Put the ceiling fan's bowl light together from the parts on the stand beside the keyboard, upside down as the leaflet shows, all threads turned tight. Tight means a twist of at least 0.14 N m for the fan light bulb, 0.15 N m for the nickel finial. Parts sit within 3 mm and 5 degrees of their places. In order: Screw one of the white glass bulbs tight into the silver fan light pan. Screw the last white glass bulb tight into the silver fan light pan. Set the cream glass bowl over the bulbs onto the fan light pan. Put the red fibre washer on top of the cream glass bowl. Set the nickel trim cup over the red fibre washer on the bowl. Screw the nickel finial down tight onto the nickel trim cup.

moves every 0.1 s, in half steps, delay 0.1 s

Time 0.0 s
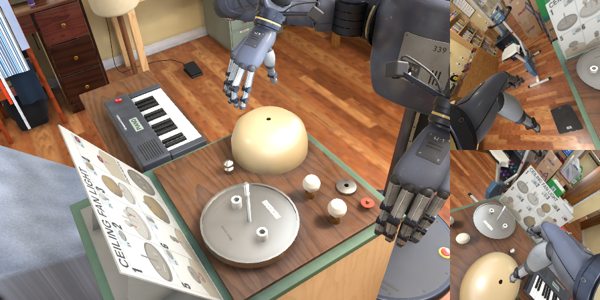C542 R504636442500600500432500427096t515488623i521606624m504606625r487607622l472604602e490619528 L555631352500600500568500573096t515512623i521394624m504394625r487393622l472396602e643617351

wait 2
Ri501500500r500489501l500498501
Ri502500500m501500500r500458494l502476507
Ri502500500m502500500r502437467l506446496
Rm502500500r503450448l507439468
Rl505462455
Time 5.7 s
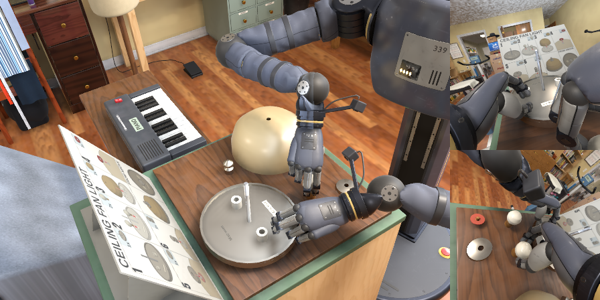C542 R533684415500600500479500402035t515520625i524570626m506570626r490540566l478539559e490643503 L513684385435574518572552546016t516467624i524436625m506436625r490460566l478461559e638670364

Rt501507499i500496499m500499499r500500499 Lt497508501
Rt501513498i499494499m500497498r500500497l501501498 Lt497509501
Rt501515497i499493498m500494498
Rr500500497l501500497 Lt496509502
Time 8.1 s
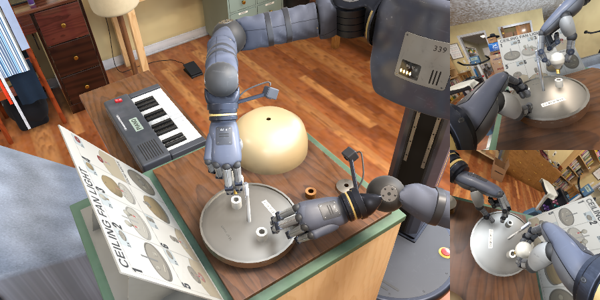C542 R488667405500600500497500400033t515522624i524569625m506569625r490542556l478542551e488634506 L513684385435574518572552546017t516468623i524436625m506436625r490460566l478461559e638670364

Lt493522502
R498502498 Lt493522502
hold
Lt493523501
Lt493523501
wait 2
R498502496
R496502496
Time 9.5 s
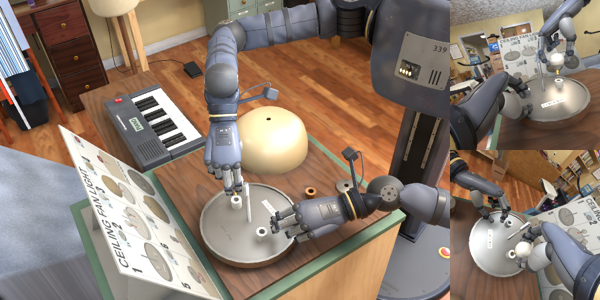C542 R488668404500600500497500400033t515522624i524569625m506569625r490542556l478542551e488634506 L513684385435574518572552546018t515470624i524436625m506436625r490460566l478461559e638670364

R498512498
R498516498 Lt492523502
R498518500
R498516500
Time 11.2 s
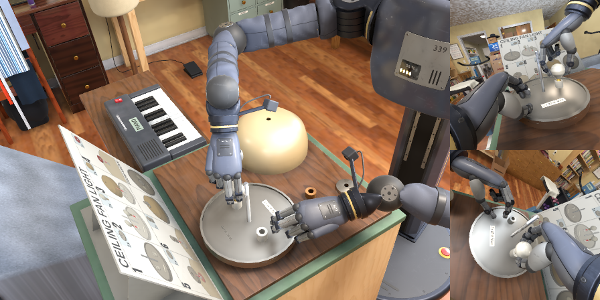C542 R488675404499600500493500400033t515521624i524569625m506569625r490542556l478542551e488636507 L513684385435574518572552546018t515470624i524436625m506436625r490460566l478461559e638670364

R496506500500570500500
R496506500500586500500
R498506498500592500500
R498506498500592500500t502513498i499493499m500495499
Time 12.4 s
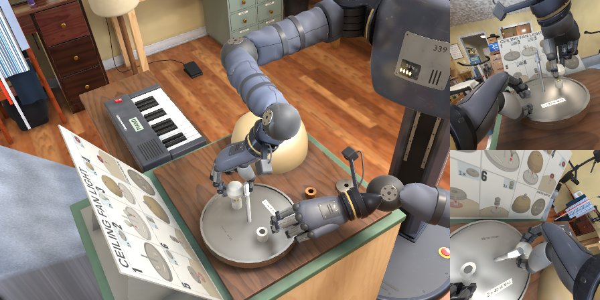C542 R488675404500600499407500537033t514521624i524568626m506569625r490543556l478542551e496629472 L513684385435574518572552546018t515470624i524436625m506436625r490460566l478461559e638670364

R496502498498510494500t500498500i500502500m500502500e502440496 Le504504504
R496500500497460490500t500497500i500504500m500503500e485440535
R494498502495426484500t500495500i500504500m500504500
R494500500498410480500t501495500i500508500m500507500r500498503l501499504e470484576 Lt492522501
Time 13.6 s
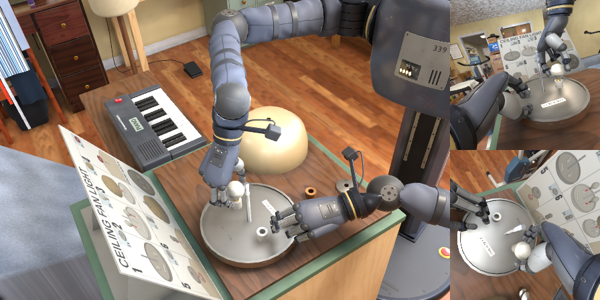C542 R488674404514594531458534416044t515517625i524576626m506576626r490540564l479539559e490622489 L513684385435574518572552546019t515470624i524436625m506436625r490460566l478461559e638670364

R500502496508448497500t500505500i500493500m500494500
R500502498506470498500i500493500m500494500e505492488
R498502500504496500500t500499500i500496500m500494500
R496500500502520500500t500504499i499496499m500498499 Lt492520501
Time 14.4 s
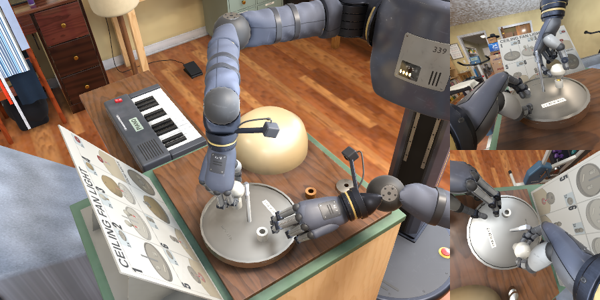C542 R488675404522591535452541422034t515522624i524570626m507571625r490540564l479539557e491620487 L513684385435574518572552546019t515470624i524436625m506436625r490460566l478461559e638670364

R492500505500614500500m499494498r500500497e500488496
R494500506500614500500l500500498e502486494
R496500506500614500500r500500497l500500498
R498498506500614500500
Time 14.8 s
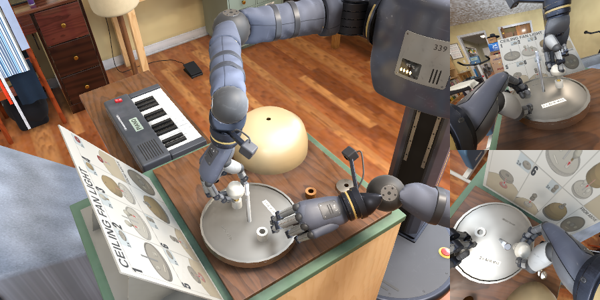C542 R488675404540591507410541484034t515521624i525570626m506570625r491540560l479539555e491619486 L513684385435574518572552546018t515470624i524436625m506436625r490460566l478461559e638670364

R500500506500614500500r500501497l500501498e505496480
R502500506502616500500
R502498504502616500500e510496477
R504498502500612500500t503511498r499501499l500501499
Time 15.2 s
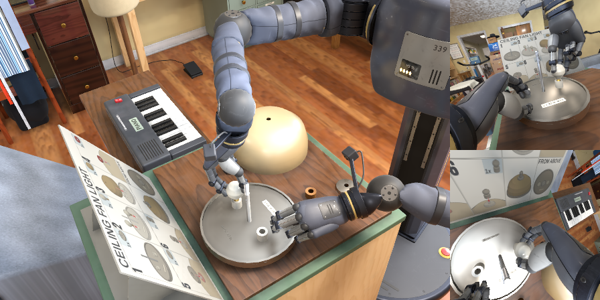C542 R488675405531591474430541558034t514521624i524570626m506570625r491541557l479540552e492619482 L513684385435574518572552546018t515470624i524436625m506436625r490460566l478461559e638670364

R504498502500598500500
R502498500500572500500t502508499i499495499m500495499
R498498498500514498500t501503500i500498500m500498500r501500500
R494498496500454498500t500499500i500501500m500501500l500499501
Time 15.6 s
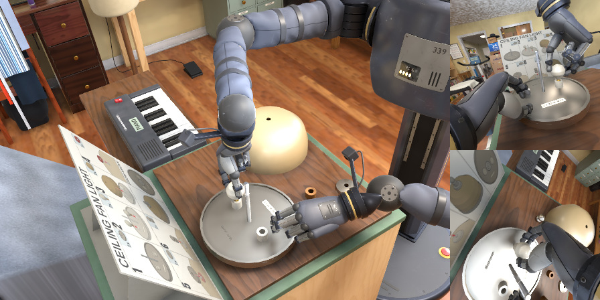C542 R488675405511591461475540588034t514521624i524570626m506571625r490542557l478541552e493620480 L513684385435574518572552546018t515470624i524436625m506436625r490460566l478461559e638670364

R490500495500414500500t499498500i500502500m500502500e495486516
R490500493500394500500t499497500i500503500m500503500 Lt492520501
R495502492500386500500t499496500i500504500m500504500
R495504492500386500500t500496500i500506500m500505500r499499502l501499503
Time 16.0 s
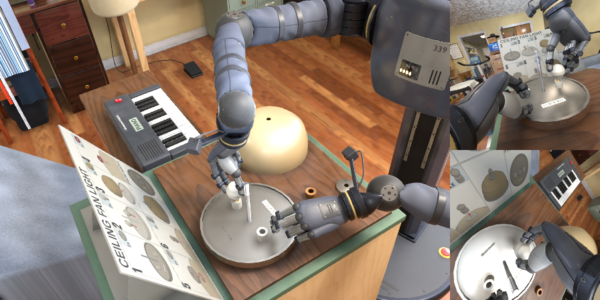C542 R487674405532591475427541555040t514519624i524573626m506574626r491542557l478540552e492618483 L513684385435574518572552546018t515470624i524436625m506436625r490460566l478461559e638670364

R497504490500386500500t501497500r499499506l501499504e495496518
R499502490500386500500l500500503
R501500490500386500500l500500502
R501502490500386500500r500500502l500500502
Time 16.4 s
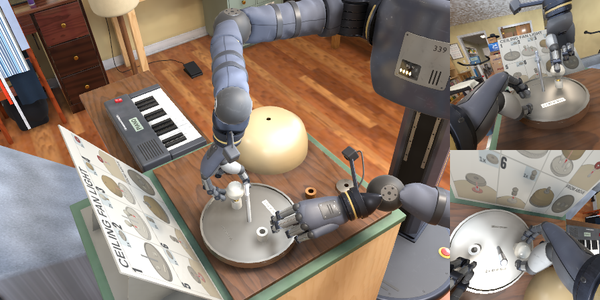C542 R488674404540591508411541480048t515515624i524578626m506578626r490540562l478539556e491619486 L513684385435574518572552546018t515470624i524436625m506436625r490460566l478461559e638670364

R503504492500386500500r500500502l501499502e498508504 Lt492521501
R504504494502386500500t500505500i499494500m500495500r500500503l500500503e500506500
R504502494500396500500
R504502494500412500500t500505500i499493500m500494500
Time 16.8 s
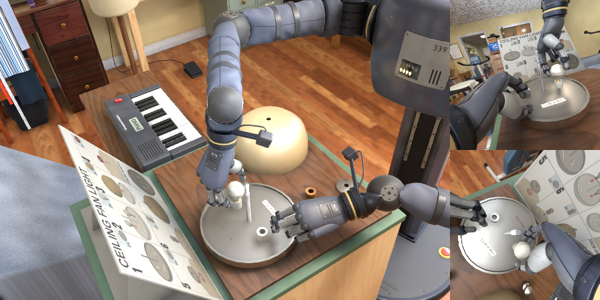C542 R488674404523591534448541425046t515516625i524577626m506577626r490540565l479539559e491620486 L513684385435574518572552546018t515470624i524436625m506436625r490460566l478461559e638670364

R502502498500440500500t500505500i500493500m500494500
R500500498500464500500t500504500i500492500m500494500
R498500500500484500500t500501500i500496499m500499500
R500502500t500505499i499495498m500498499r500500499l501500499
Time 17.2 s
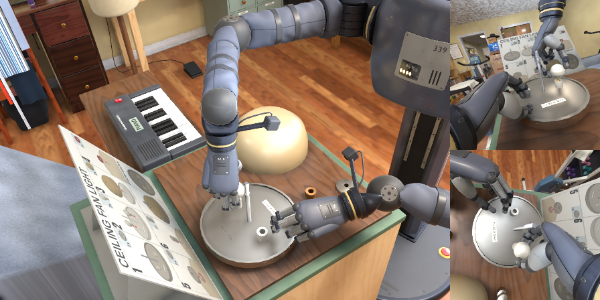C542 R488674403504591540490541409035t515520625i524571627m506570626r490540566l478539560e491622485 L513684385435574518572552546019t515470624i524436625m506436625r490460566l478461559e638670364

Rt500510498i499493498m500496498r500500497l501500497
Rt500512498i499492498m500495498
Rr500500497l501500497
R498500498500510500500r500500497l501501497
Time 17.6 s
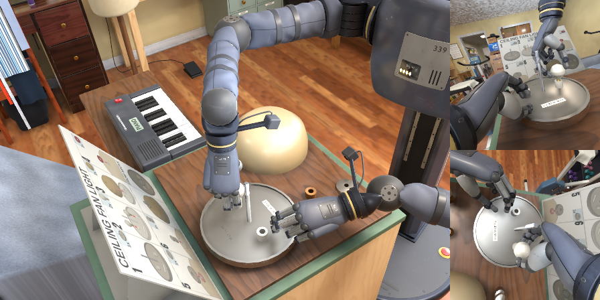C542 R488675404504591540490541409034t515522625i524571626m506570625r490540563l479539557e491622485 L513684385435574518572552546019t515470624i524436625m506436625r490460566l478461559e638670364

R496500500500524500500i499492498 Lt492520502
R494500500500550500500r500500497l500500498e499486508
R492500501500576500500t502510498m500495498l500500498
R492500503500596500500r500501497l500500498
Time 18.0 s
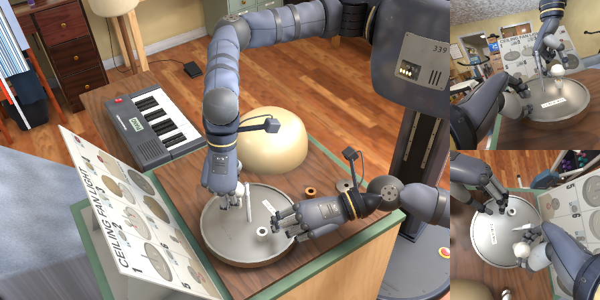C542 R488675404515591538466541415034t514522625i524571626m506571625r490540560l479540554e491621486 L513684385435574518572552546018t515470624i524436625m506436625r490460566l478461559e638670364

R492500503500608500500
R492500505500614500500t503510498r500501498l500501498e500490498
R494500506500614500500e502486494
R496502506500614500500 Lt492519501
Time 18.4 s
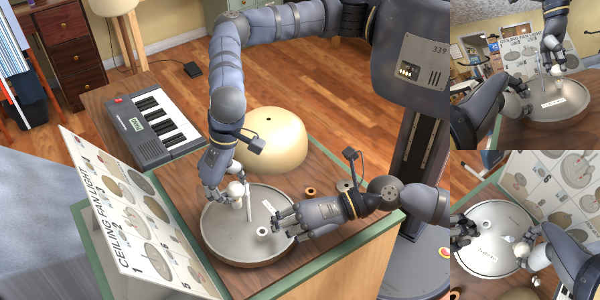C542 R488675404538591515415541466034t515522624i524571626m506571625r490541557l479540552e491619487 L513683385435574518572552546019t515470624i524436625m506436625r490460566l478461559e638669364

R498500506500614500500t502511498r499501499l500501499 Lt492519501
R500500504500614500500e505498482
R502500504500614500500
R504500504500616500500e508498477
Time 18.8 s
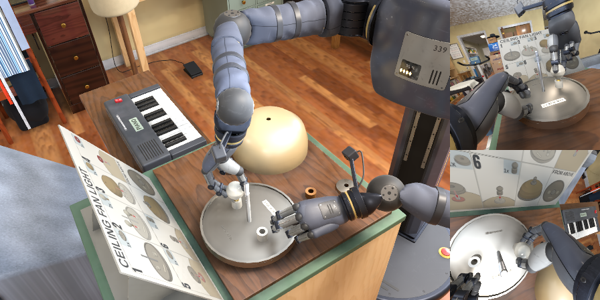C542 R488675405536591481419541541034t514522624i524570626m506570625r490542556l478542551e492619484 L513684385435574518572552546018t515470624i524436625m506436625r490460566l478461559e638669364

R504500502500612500500
R504500500500598498500
R502500498500574498500t503508498i499494499m500496499r500501500
R498500498502514500500t501503500i500498500m500499500 Lt492520501
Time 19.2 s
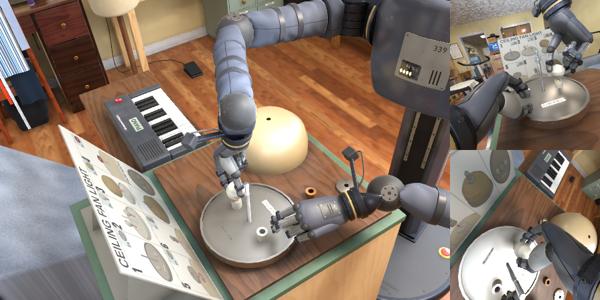C542 R488675405513591461470541586034t514522624i524570626m506571625r490542556l478542551e493620480 L513684385435574518572552546018t515469624i524436625m506436625r490460566l478461559e638670364

R494500496500454500500t500499500i500501500m500501500r500499500e498492506
R490500493500414498500t500498500i500502500m500502500r500499500
R490502493500394498500t500497500i500503500m500503500 Lt492521501
R495504492500386500500t500496500i500504500m500504500e495492520
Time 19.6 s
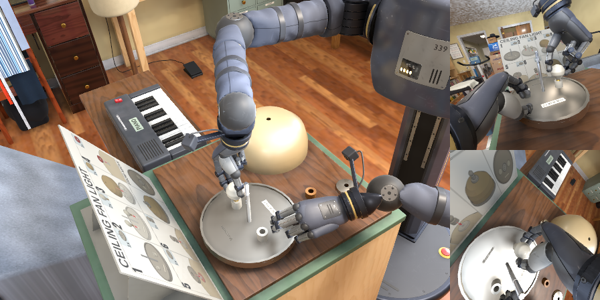C542 R487675405527591469440541569038t514520624i524573626m506573625r490542556l478542551e492619482 L513684385435574518572552546018t515470624i524436625m506436625r490460566l478461559e638669364

R495502490500386500500t500496500i500506500m500505500r500500503l501498502
R497500490502386500500t501497500r500499503l501498505
R497500490500386500500i500502500r500499507l500499504
R501502490500386500500l500499503e495504512
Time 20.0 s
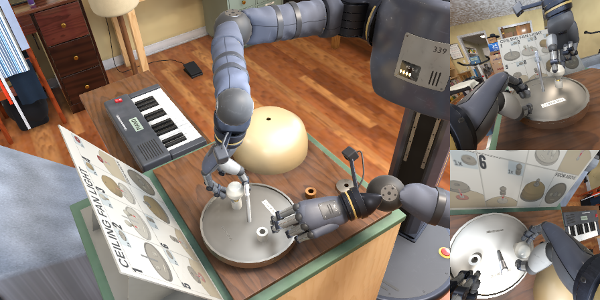C542 R487675404541591496409541510047t514516624i524578626m506577625r490541558l479540553e491618485 L513684385435574518572552546018t515470624i524436625m506436625r490460566l478461559e638670364

R503502490500386500500r500500504l500500503e497500508
R503504492500386500500r500500502l500500503e498508504
R504504494500388500500t500505500i500495500m500496500r500500503l501500504e500510502
R504502494500398500500i500494500m500495500
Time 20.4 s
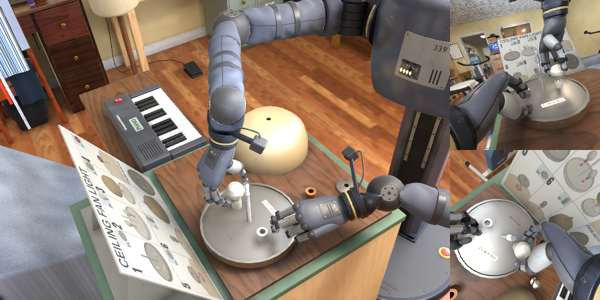C542 R488675404530591528433541438048t515515624i524578626m506578625r490541564l478539557e491620486 L513684385435574518572552546018t515470624i524436625m506436625r490460566l478461559e638670364

R504500496500412500500t500505500i500494500m500495500
R502500496500438500500t500504500i500493500m500495500
R500502498500466500500t500504500i500498500m500495500 Lt492520501
R500502500500494498500t500499500m500495500 Lt492519501
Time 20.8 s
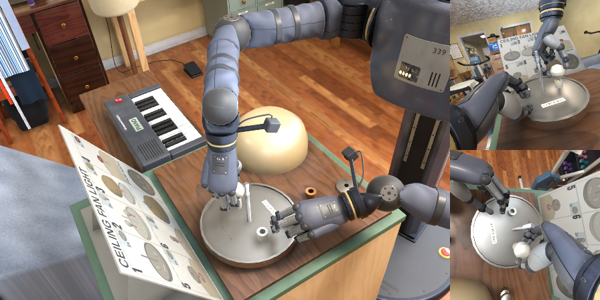C542 R488675403506591540486541410036t515521625i524572626m506572625r490541566l479539560e491622485 L513684385435574518572552546019t515470624i524436625m506436625r490460566l478461559e638670364

R498502500500518498500t500502500i499495499m500499500 Lt492519502
R496502502500550500500t500507499i499493499m500498499r500500498l500500498
R494502504500576500500t501512498i499492498m500495498r500500497l500500497e497484510
R492502503500596500500t502512497i499492498
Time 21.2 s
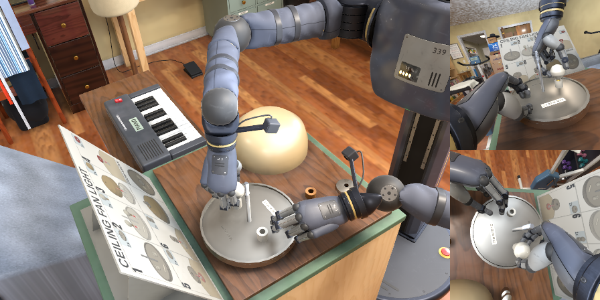C542 R488675404515591538466540415035t514521625i524571626m506571626r490541565l479539559e491621486 L513684385435574518572552546018t515470624i524436625m506436625r490460566l478461559e638670364

R492502505500608500500t502511498m500494498r500500497l501500497
R492502505500614500500r500500497
R494502506502614500500l501501498e503492492
R496502506502614500500r500500497l500500498
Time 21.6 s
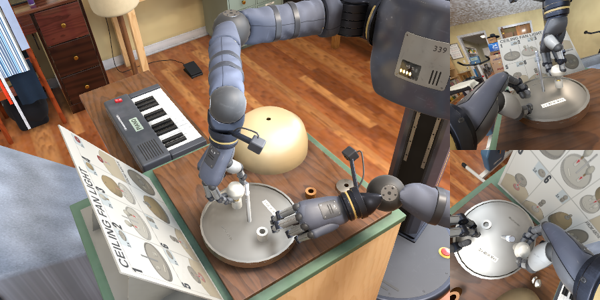C542 R488675404536591519419540457034t515522624i524571626m506571625r490540562l479539556e491620487 L513684385435574518572552546018t515470624i524436625m506436625r490460566l478461559e638670364

R498502506500614500500e505492484
R502502506500614500500r500501497l500500498
R502502506500616500500
R504502504500616500500e508500479
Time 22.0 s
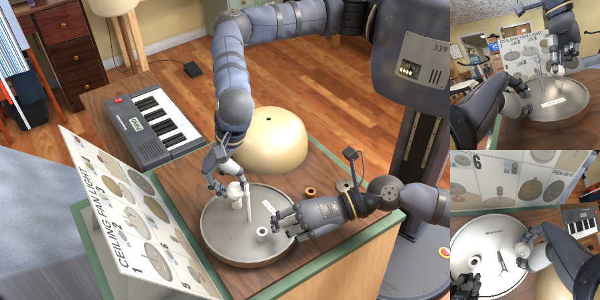C542 R488675405536591481419541541034t514522624i524570626m506570625r490541559l479540553e492619484 L513684385435574518572552546018t515470624i524436625m506436625r490460566l478461559e638670364

R504502502500612500500t503512498r500501498l500501499
R504502500500598498500 Lt493520501
R502502498500572498500t502509498i499495499m500496499
R498502496500514498500t501503500i500498500m500499500r500500501
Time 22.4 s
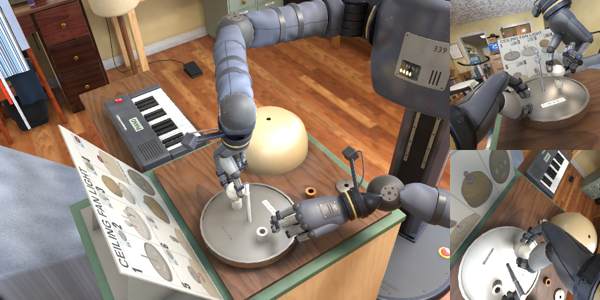C542 R488675405515591462465541584034t514521624i524570626m506570625r490542557l478541552e493620481 L513684385435574518572552546018t515470624i524436625m506436625r490460566l478461559e638670364

R494502496500454500500t500499500i500501500m500501500r500499501l500499501e498494506
R490502493500414500500t500498500i500502500m500502500
R491502491500394500500t500497500i500503500m500503500
R495502492500386498500t499496500i500504500m500504500e495492520
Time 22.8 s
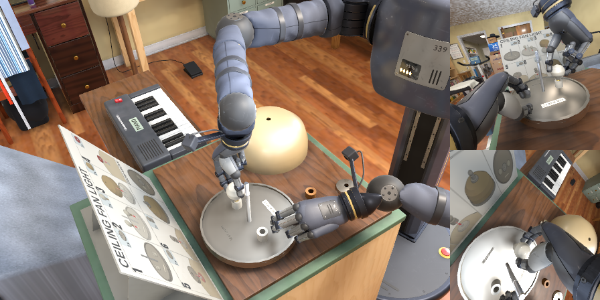C542 R487675405526591469440541569038t514519624i524572626m506572625r490541558l478540553e492619482 L513684385435574518572552546018t515470624i524436625m506436625r490460566l478461559e638670364

R495502492500386500500t500496500i500506500m500505500r500500502l501499502e495490520
R497500490502386500500r500498503l501498503 Lt493519502
R497500490500386500500r500499506l501500505
R499502490500386500500l500501503
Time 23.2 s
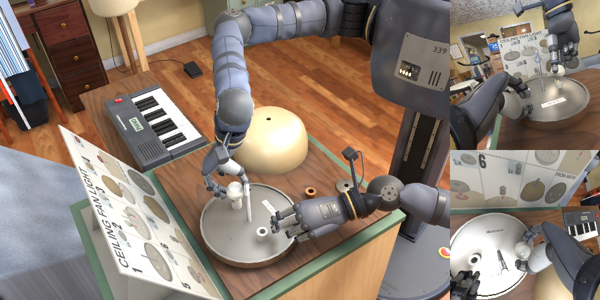C542 R488675404541591500409541500047t514516624i524578626m506578625r491540560l479538555e491619486 L513684385435574518572552546019t515470624i524436625m506436625r490460566l478461559e638670364

R503504492500386500500t501500500l500501503e497502510
R503504492500386500500r500500502l500500502
R505502492500388500500t501505500i500495500m500496500r500500502
R504502494500398500500i500494500m500495500
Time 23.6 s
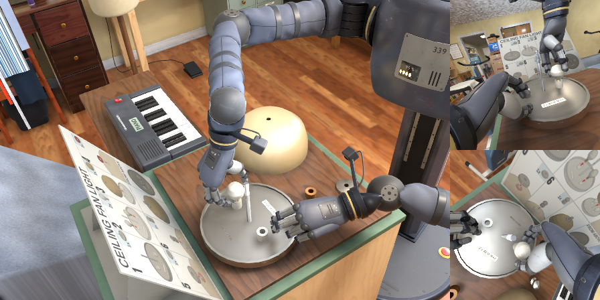C542 R488675404527591531440541431048t515515624i524578626m506578625r491540565l479539559e491621486 L513684385435574518572552546018t516470624i524436625m506436625r490460566l478461559e638670364

R504502496500412500500t500505500i500494500m500495500
R502502496500438500500t500504500i500494500m500495500e500502494
R500502498500464498500t500504500i500493500m500495500
R500502500500484500500t500499500i500498500m501495500
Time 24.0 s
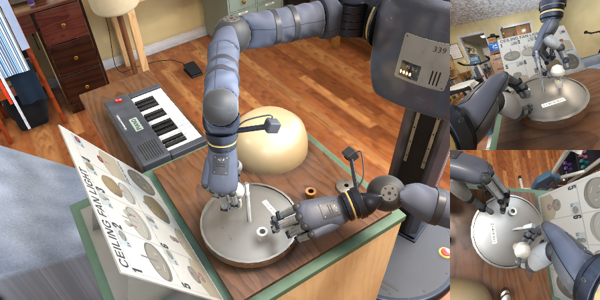C542 R488675403506591540486541410036t515521625i524572626m506572626r490540566l479539559e491622485 L513684385435574518572552546019t515470624i524436625m506436625r490460566l478461559e638669365

R500504500500494500500t499502499i499496499m500499499
Rt500507499i499495499m500498499r500501499l500500499
Rt500513497i499493498m500496498r500500497l500500497
Rt500512498l501500497
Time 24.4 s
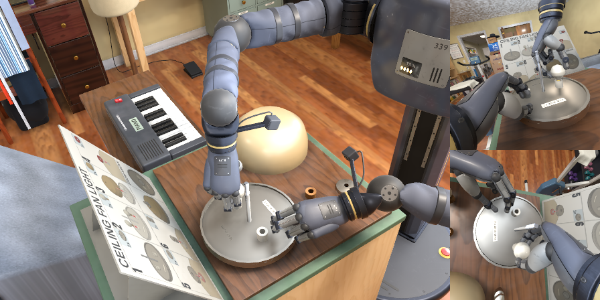C542 R488675403504592540491540409035t515520624i524571626m506570625r491540566l479539559e491622485 L513684385435574518572552546018t516470624i524436625m506436625r490460566l478461559e638669365

Rr500500497
R498502500r500500497l501501498
Rl500500498
Rr500500497l500500498
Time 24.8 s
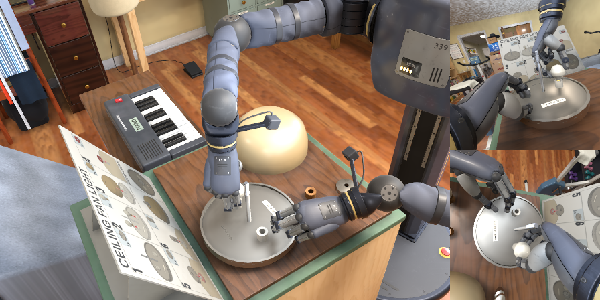C542 R488675404504592540491540409034t515522624i524571626m506570625r491540561l479540555e491622485 L513684385435574518572552546018t516470624i524436625m506436625r490460566l478461559e638669365

Rt501511498i499492499r499500497l500500498
R498502500l500501498
Rr500501498l500501498
R498502500500506500500m500495499
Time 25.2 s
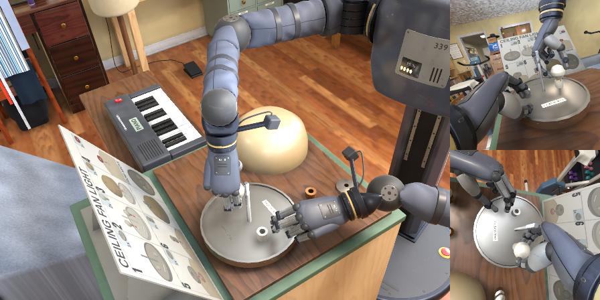C542 R488675404504592540491540409034t515522624i524571626m506570625r490540559l479540553e491622485 L513684385435574518572552546018t516470624i524436625m506436625r490460566l478461559e638669365

R496502500500516500500
R494502500500536500500r499501499l500501499
R494504502502562500500
R492504503502586498500
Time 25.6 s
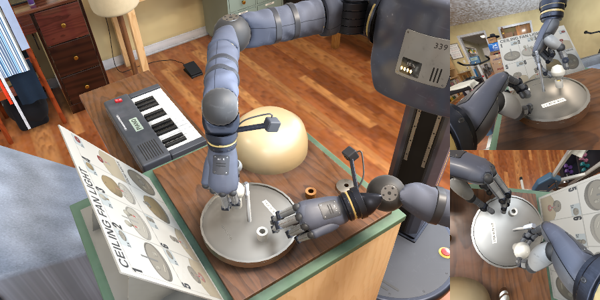C542 R488675404512592538473540413034t515522624i524570626m506570625r490541557l478541552e491622486 L513684385435574518572552546018t516470624i524436625m506436625r490460566l478461559e638669365

R492502505500604500500r500502499e499486508
R494502506500612500500e500484502 Le502506504
R494502506500614500500
R496504506500614500500
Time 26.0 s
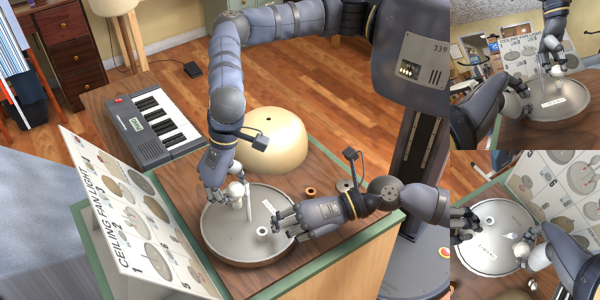C542 R488675404536591519420541457034t515522624i524571626m506570625r490543556l478541551e491619487 L513684385435574518572552546019t516470624i524436625m506436625r490460566l478461559e638669365

R499504508500614500500e503496488
R500502506500614498500e505494482
R502504504500614498500
R504502504500616500500
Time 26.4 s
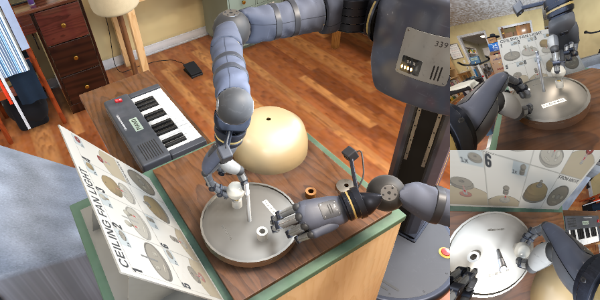C542 R487675405539591489412541523034t514521624i524570626m506570625r490543556l478541551e491619485 L513684385435574518572552546019t516470624i524436625m506436625r490460566l478461559e638669365

R504502502502616500500t503512498e508506479
R506502500500606498500
R504502500500588498500
Rt502506499i500496499m500498499 Lt493520501
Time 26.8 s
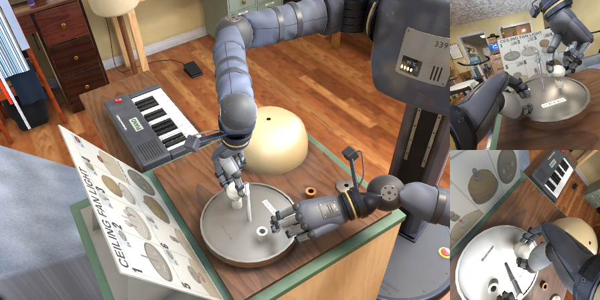C542 R488675405518591464458541581034t514522624i524570626m506570625r490543556l478541551e492620481 L513684385435574518572552546018t516470624i524436625m506436625r490460566l478461559e638668365

R496502496500482500500t499500500i500499500m500499500e500494500
R492502493500432500500t500498500i500501500m500501500
R491502491500402498500t499497500i500503500m500503500
R491502491500390498500t500496500i500504500m500504500e495488520 L498520498t493520502
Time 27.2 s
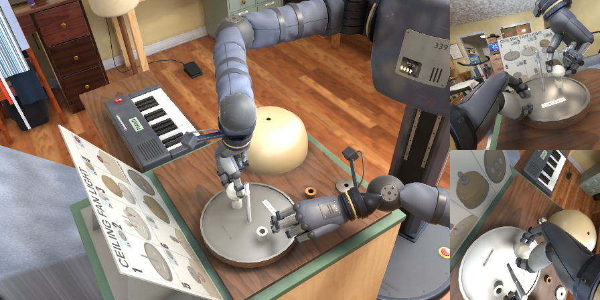C542 R488675405523591467448541575037t515520624i524572626m506571625r490543556l478541551e492620482 L513684385435574518572552546018t516470624i524436625m506436625r490460566l478461559e638669365

R493502491500386500500t500495500i500508499m500507500r500499502l500499501
R497502490500384500500t500497500i500506499r500500504l501497503
R497502490500386500500i500503500m500503500r500499503l501498505
R499502492500386500500r500498506l500499503e495498514
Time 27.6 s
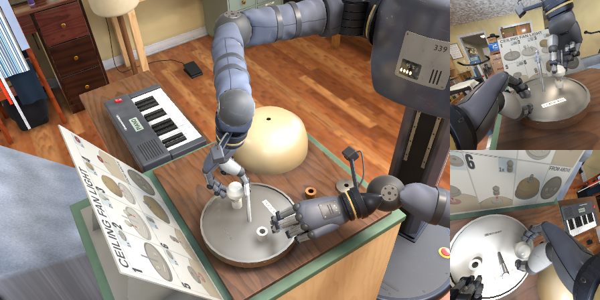C542 R488675405541591496409541509048t514515624i524579625m506578625r490542559l479539553e491620486 L513684385435574518572552546019t516470624i524436625m506436625r490460566l478461559e638669364

R501502490500386500500t501500500l500500502e497496512
R503504490500386500500i500499500r500500503l500500502
R503504492500386500500r500500502
R502500494500392500500t500505500i500494499m500495500r500500503l501500503
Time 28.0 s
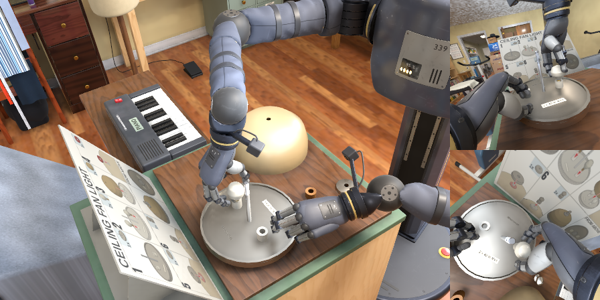C542 R488675404530591528433541438048t515515624i524579626m506578625r490541564l478539557e491621487 L513684385435574518572552546018t516470624i524436625m506436625r490460566l478461559e638669364

R504502496500404500500e500508494
R504502496500426500500t500505500i500494500m500495500r500500501
R502504498500452500500t500504500i500495500m500495500
Rt500504500i500495500m500495500
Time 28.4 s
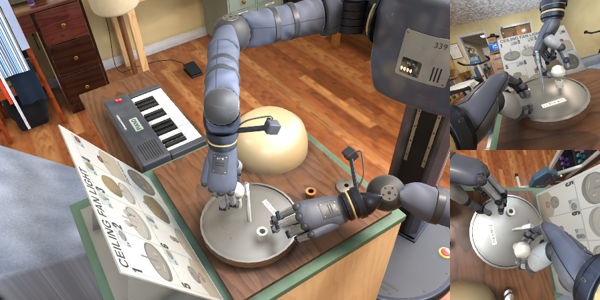C542 R488675404507591540484541410038t515520624i524573625m506573625r490541566l479539559e491622486 L513684385435574518572552546019t516470624i524436625m506436625r490460566l478461559e638669365

R496502500500506498500t500504500i499500500m501500500 Lt492519501
R494502500500534498500t500503499i499498499m500499499
R494502502500562500500t500508498i499496499m500496498r500500498l500501499e498492506
R492502501500586500500t501511498i499493499m499493498r500500497l500500497
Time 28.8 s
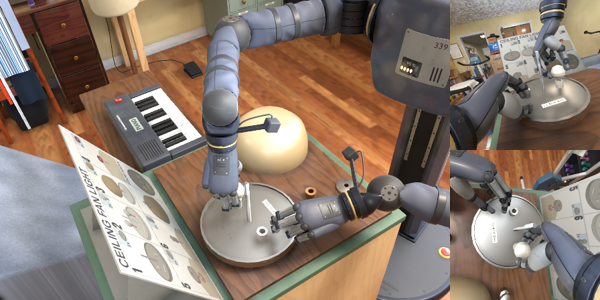C542 R488675404512591539473541413036t515521624i524572625m506572625r490541566l479539559e491622486 L513684385435574518572552546019t516470624i524436625m506436625r490460566l478461559e638668365

R492502503500604500500t502510498r500500497e499484508
R492502505500612500500t502510498i499493499r500500497l501500497
R494500506500614500500t502511498r500500497
R494500506500614500500r500500497l501501498
